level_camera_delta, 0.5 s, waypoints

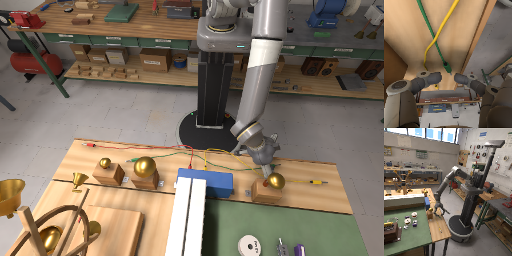R 323 728 359, 55 84 -2, 15 -7 99, 25, tips 0 -26 158, 30 124 157, 0 23 160, -30 125 157. Base. Camera 760, -1 80 60, 100 1 0

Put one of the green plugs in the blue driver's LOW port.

R501520503499492500501t500499500i500500500m500500500r500499500 B500500500
